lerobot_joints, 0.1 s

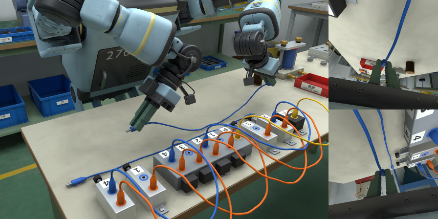R joints 145 13 -124 101 101 -102 -7, 475 -192 890, -1 -69 -73, 100 -7 5, 11. L joints 146 37 -126 111 85 -104 -19, 480 334 889, -1 68 -73, -100 -5 -4, 12. Torso joints 341. Base. Camera 1041 -511 1274, -72 51 -47, 58 82 1
{"right_j1.pos": 145.0, "right_j2.pos": 13.2, "right_j3.pos": -124.0, "right_j4.pos": 101.4, "right_j5.pos": 100.6, "right_j6.pos": -102.1, "right_j7.pos": -7.2, "right_grip.pos": 10, "left_j1.pos": 145.7, "left_j2.pos": 36.9, "left_j3.pos": -126.5, "left_j4.pos": 111.2, "left_j5.pos": 84.8, "left_j6.pos": -103.8, "left_j7.pos": -18.8, "left_grip.pos": 10, "t1.pos": 340.6, "forward.pos": 0.0, "left.pos": 0.0, "turn_left.pos": 0.0}

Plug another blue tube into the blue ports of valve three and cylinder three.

{"right_j1.pos": 148.7, "right_j2.pos": 19.8, "right_j3.pos": -118.6, "right_j4.pos": 105.8, "right_j5.pos": 102.7, "right_j6.pos": -97.9, "right_j7.pos": -0.6, "right_grip.pos": 0, "left_j1.pos": 148.3, "left_j2.pos": 40.4, "left_j3.pos": -119.4, "left_j4.pos": 112.7, "left_j5.pos": 91.1, "left_j6.pos": -101.1, "left_j7.pos": -13.9, "left_grip.pos": 0, "t1.pos": 340.5, "forward.pos": 0.1, "left.pos": 0.0, "turn_left.pos": 0.0}
